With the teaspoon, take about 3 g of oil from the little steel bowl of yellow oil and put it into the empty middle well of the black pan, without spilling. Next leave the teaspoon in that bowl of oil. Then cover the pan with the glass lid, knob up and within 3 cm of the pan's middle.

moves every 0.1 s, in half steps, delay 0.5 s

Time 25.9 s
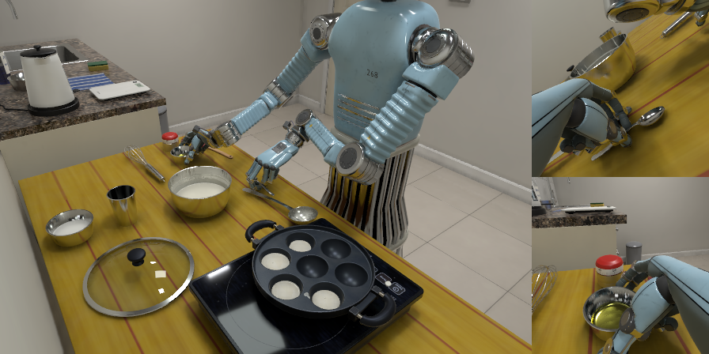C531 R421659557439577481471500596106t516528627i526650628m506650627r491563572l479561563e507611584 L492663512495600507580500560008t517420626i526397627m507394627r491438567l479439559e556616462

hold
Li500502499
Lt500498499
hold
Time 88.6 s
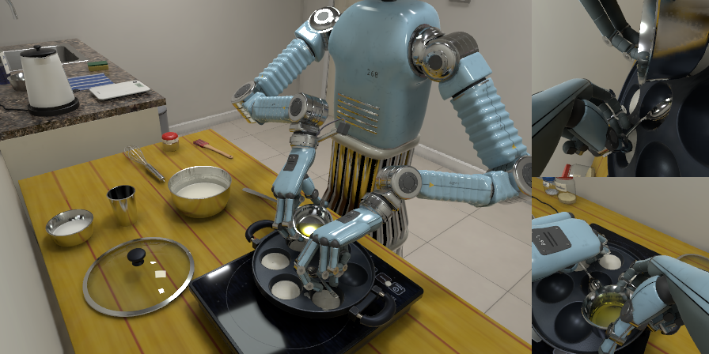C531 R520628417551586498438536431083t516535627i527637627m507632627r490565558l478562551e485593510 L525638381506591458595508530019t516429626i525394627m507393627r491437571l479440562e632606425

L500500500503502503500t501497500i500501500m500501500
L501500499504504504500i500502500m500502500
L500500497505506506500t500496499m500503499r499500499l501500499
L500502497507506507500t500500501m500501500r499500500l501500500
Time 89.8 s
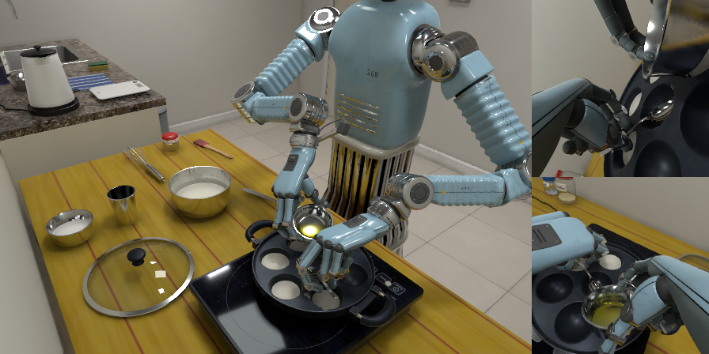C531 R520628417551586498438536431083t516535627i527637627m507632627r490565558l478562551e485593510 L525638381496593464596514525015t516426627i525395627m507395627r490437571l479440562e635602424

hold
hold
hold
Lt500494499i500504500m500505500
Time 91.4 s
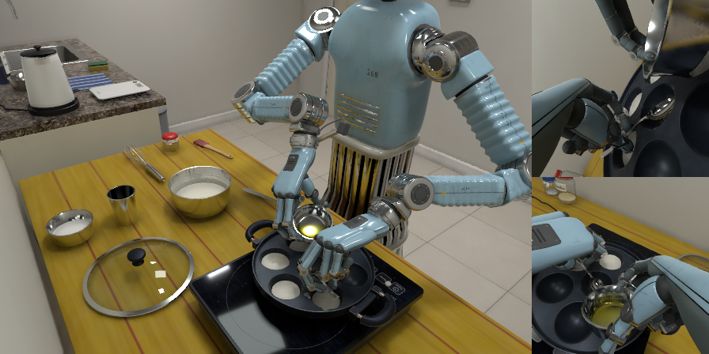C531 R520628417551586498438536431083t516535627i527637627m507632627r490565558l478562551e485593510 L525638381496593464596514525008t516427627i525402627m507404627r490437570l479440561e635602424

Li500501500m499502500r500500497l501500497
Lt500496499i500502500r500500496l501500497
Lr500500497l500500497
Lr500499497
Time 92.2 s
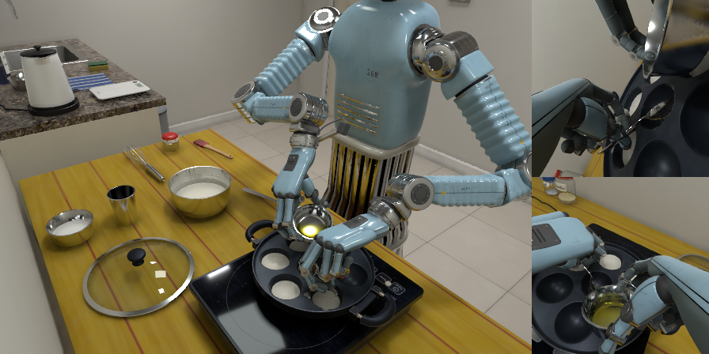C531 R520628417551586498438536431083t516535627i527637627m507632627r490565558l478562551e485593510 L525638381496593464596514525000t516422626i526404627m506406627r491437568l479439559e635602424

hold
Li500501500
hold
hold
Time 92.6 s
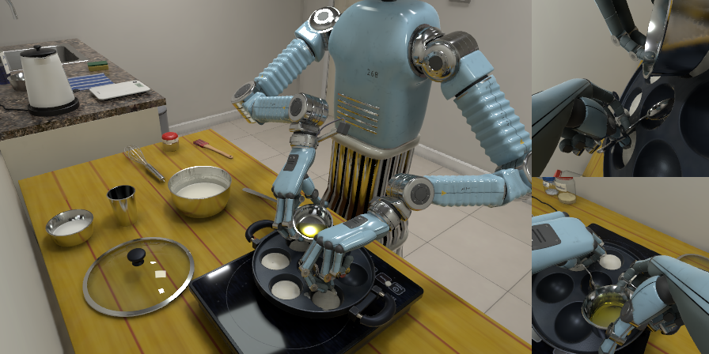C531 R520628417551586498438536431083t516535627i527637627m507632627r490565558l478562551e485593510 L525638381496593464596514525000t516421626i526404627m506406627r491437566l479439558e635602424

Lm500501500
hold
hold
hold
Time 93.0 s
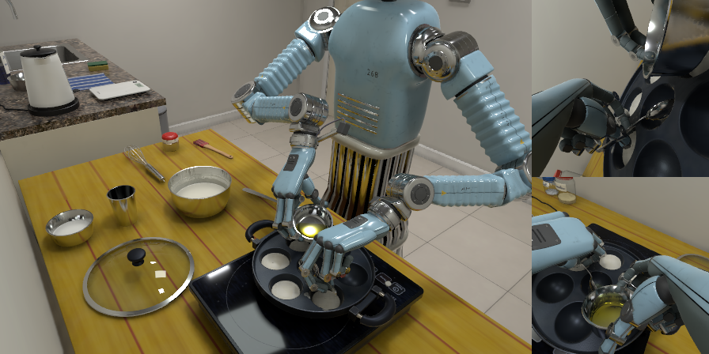C531 R520628417551586498438536431083t516535627i527637627m507632627r490565558l478562551e485593510 L525638381496593464596514525000t516421626i526405627m506406627r491437566l479439558e635602424

Li500499500m500499500
hold
hold
Li500499500m500499500
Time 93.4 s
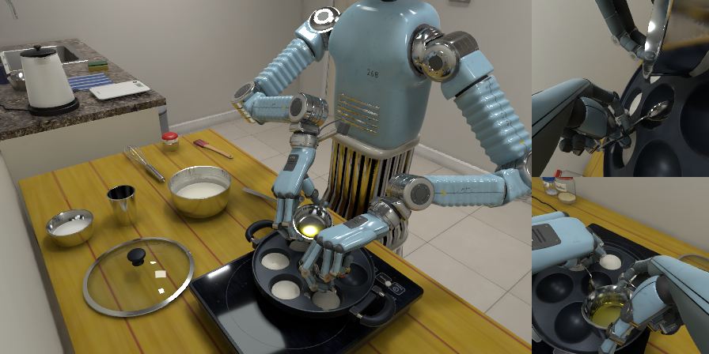C531 R520628417551586498438536431083t516535627i527637627m507632627r490565558l478562551e485593510 L525638381496593464596514525000t516421626i526405627m506406627r491437566l479439558e635602424

Li500499500
Li500499500m500499500
Lt500501500i500499500m500499500
Li500499500m500499500
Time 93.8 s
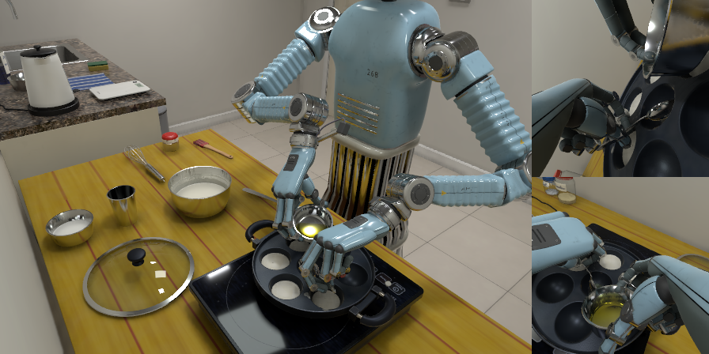C531 R520628417551586498438536431083t516535627i527637627m507632627r490565558l478562551e485593510 L525638381496593464596514525000t516421626i526404627m506405628r491437566l479439558e635602424

Li500498500m500499500
Lm500499500
Lm500499500
Li500498500m500499500
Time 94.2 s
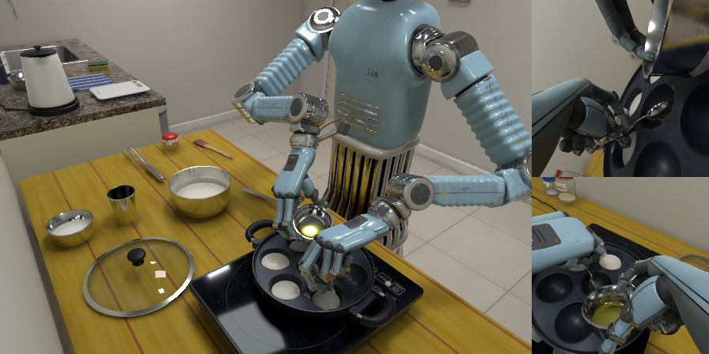C531 R520628417551586498438536431083t516535627i527637627m507632627r490565558l478562551e485593510 L525638381496593464596514525002t516421626i526403627m507404628r491437566l479439558e635602424

Lm500499500
Lm500499500
Li500498500m500499500
L501500501m500499500
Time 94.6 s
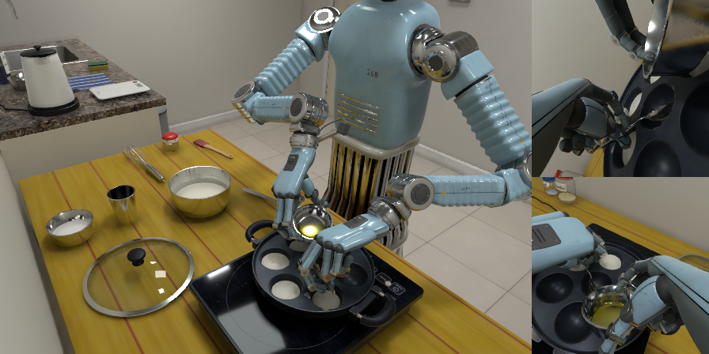C531 R520628417551586498438536431083t516535627i527637627m507632627r490565558l478562551e485593510 L525638381496593464596514525003t516422626i526401627m507403628r491437566l479439558e635602424

Lm500499500
L503498500i501499500m500499500
L504498502i501499500m500499500
Li500499500m500499500
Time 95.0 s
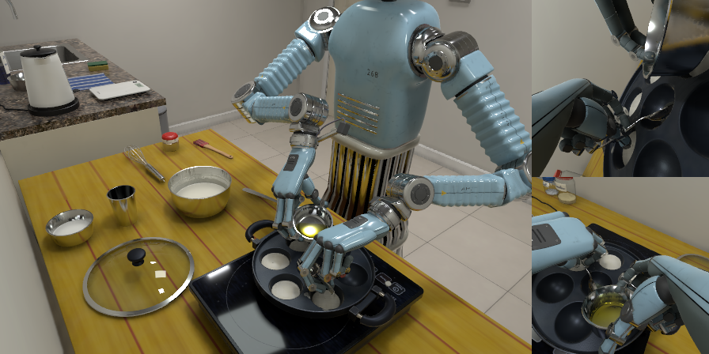C531 R520628417551586498438536431083t516535627i527637627m507632627r490565558l478562551e485593510 L525638381496593464596514525005t516422626i526399627m507401628r491437566l479439558e635602424

L501500501i500499500m500499500
Lm500499500
Lm500499500
L501500501m500499500
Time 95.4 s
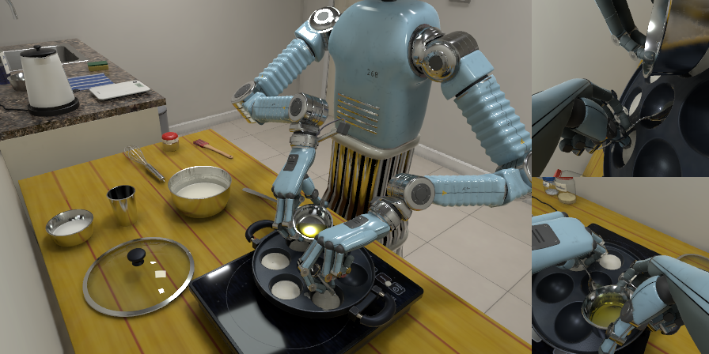C531 R520628417551586498438536431083t516535627i527637627m507632627r490565558l478562551e485593510 L525638381496593464596514525006t516421626i526397628m507400628r491437566l479439558e636602424

Lm500499500
hold
hold
hold
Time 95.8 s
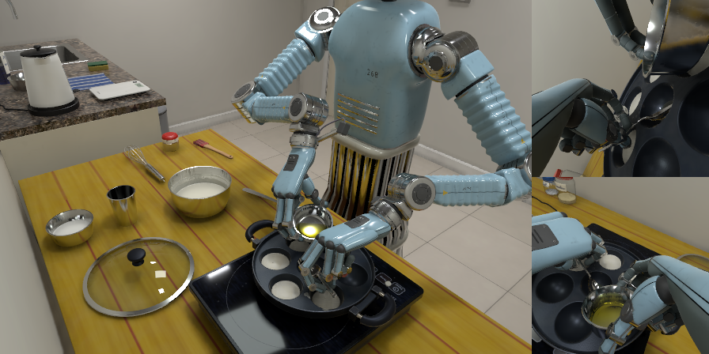C531 R520628417551586498438536431083t516535627i527637627m507632627r490565558l478562551e485593510 L525638381496593464596514525008t516422626i526396628m507399628r491437566l479439558e636602424

hold
hold
hold
hold
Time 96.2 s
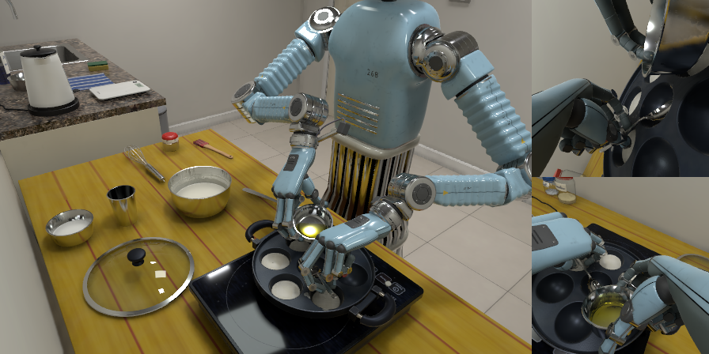C531 R520628417551586498438536431083t516535627i527637627m507632627r490565558l478562551e485593510 L526638381496593464596514525008t516422626i526396628m507398628r491437566l479439558e636602424

hold
hold
Li499501500m500500499
Li499502499m500502499
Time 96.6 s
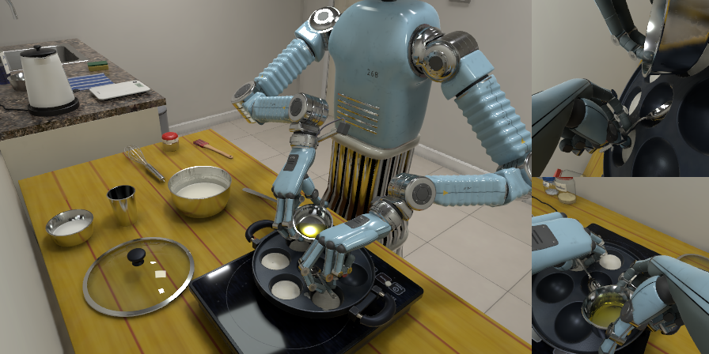C531 R520628417551586498438536431083t516535627i527637627m507632627r490565558l478562551e485593510 L526638381496593464596514525008t516422626i526396628m507398628r491437566l479439558e636602424

hold
Li500502499m500502499
Li500502499m500502499
hold
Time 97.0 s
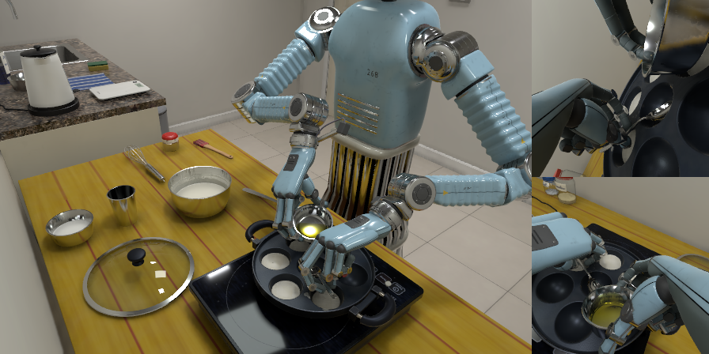C531 R520628417551586498438536431083t516535627i527637627m507632627r490565558l478562551e485593510 L526638381496593464596514525008t516422626i526397628m507398628r491437566l479439558e636602424

Li499502499m500502499
Lt500499500
Li500502499m500502499
Li500502499
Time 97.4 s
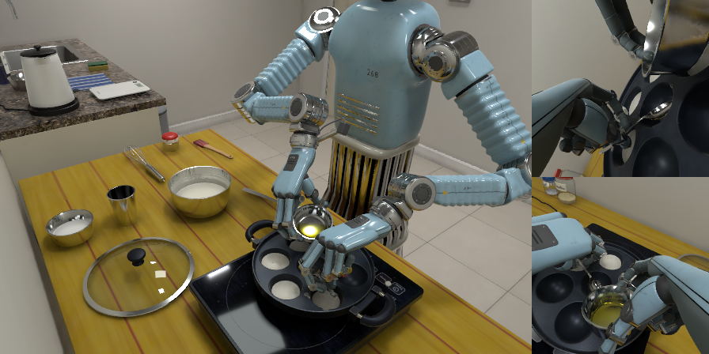C531 R520628417551586498438536431083t516535627i527637627m507632627r490565558l478562551e485593510 L526638381496593464596514525006t516422626i526399626m507400627r491437566l479439558e636602424

hold
hold
hold
hold
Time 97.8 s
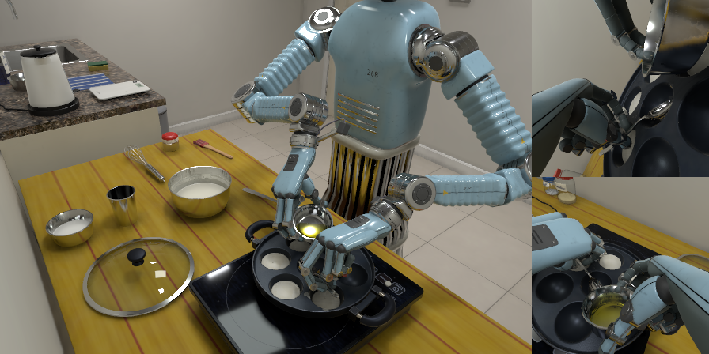C531 R520628417551586498438536431083t516535627i527637627m507632627r490565558l478562551e485593510 L526638381496593464596514525005t516422626i525401625m507401626r491437566l479439558e636602424

hold
hold
hold
hold
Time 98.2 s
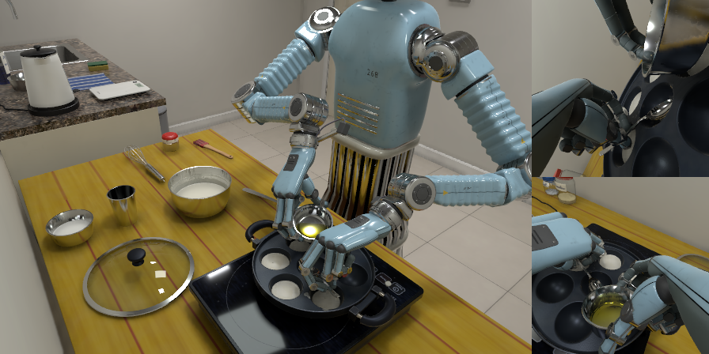C531 R520628417551586498438536431083t516535627i527637627m507632627r490565558l478562551e485593510 L526638381496593464596514525005t516423626i525401625m507401626r491437566l479439558e636602424

hold
hold
hold
hold
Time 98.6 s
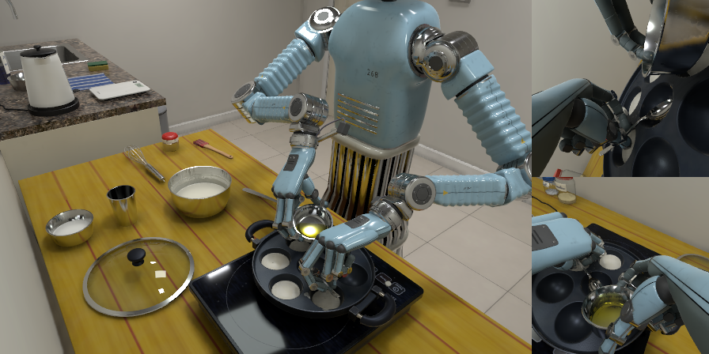C531 R520628417551586498438536431083t516535627i527637627m507632627r490565558l478562551e485593510 L526638381496593464596514525005t516423626i525401625m507401626r491437566l479439558e636602424

hold
hold
hold
hold
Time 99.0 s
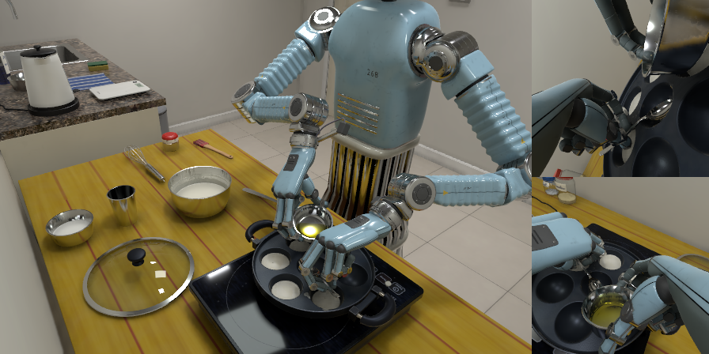C531 R520628417551586498438536431083t516535627i527637627m507632627r490565558l478562551e485593510 L526638381496593464596514525005t516423626i525401625m507401626r491437566l479439558e636602424

hold
hold
Li500502499m499502499
hold
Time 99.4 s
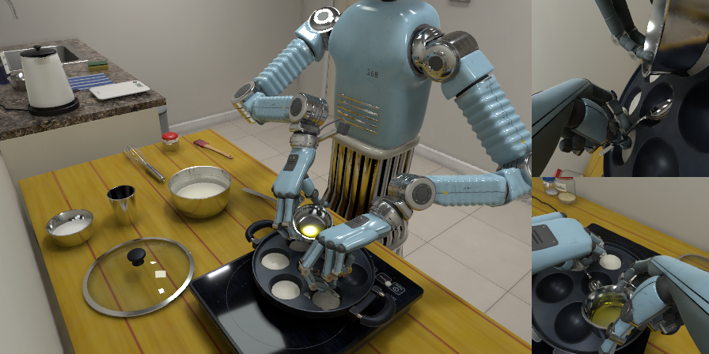C531 R520628417551586498438536431083t516535627i527637627m507632627r490565558l478562551e485593510 L526638381496593464596514525005t516423626i525401625m507401626r491437566l479439558e636602424

Lm500502499
hold
hold
hold
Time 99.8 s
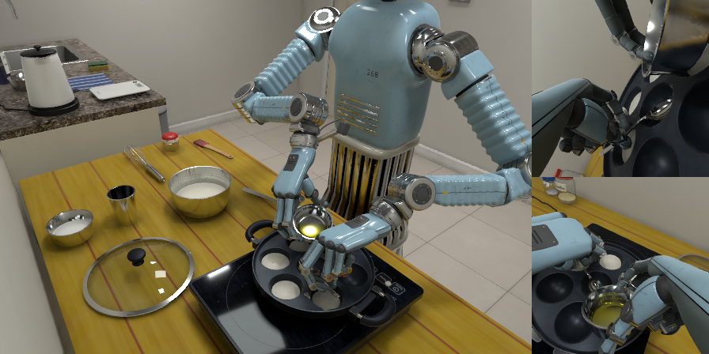C531 R520628417551586498438536431083t516535627i527637627m507632627r490565558l478562551e485593510 L526638381496593464596514525005t516423626i525401625m506401626r491437566l479439558e636602424

hold
hold
hold
L500498500
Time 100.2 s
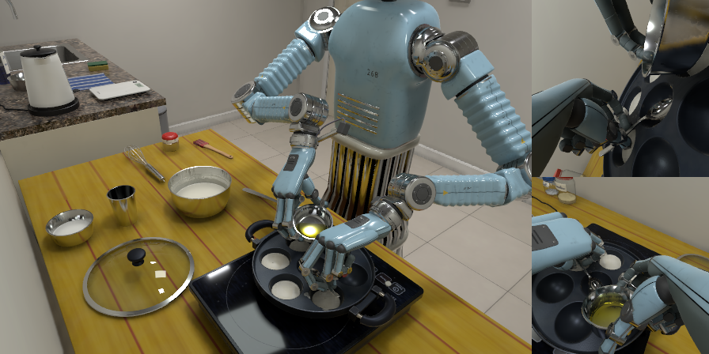C531 R520628417551586498438536431083t516535627i527637627m507632627r490565558l478562551e485593510 L526638381496593464596514525004t516423626i525402624m507402625r491437566l479439558e636602424

L500496500
L500492500
L500490500
L499490501
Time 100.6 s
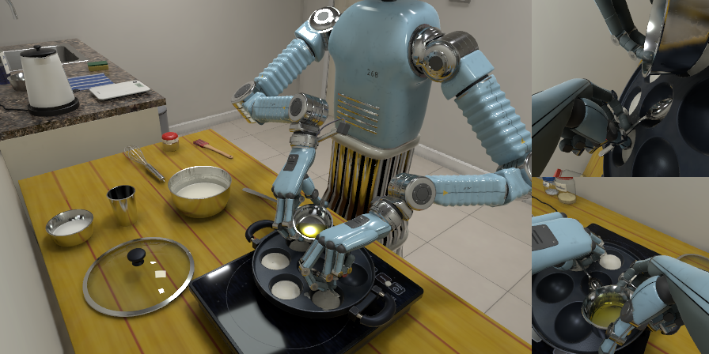C531 R520628417551586498438536431083t516535627i527637627m507632627r490565558l478562551e485593510 L526638381496593464596514525004t516423626i525402624m507402625r491437566l479439558e636602424

L500490503
hold
hold
hold
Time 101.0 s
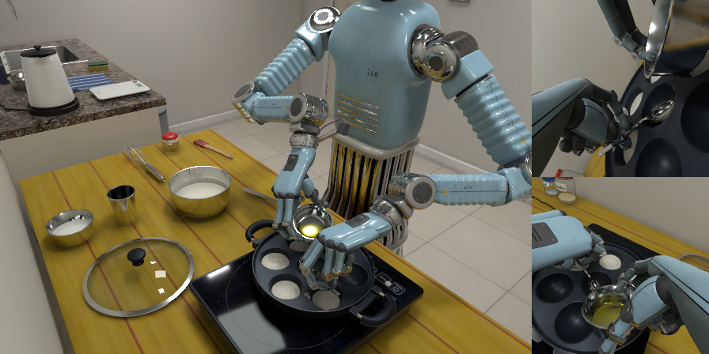C531 R520628417551586498438536431083t516535627i527637627m507632627r490565558l478562551e485593510 L526637381496593464596514525004t516423626i525402624m507402625r491437566l479439558e636602424

hold
L500498500
hold
hold
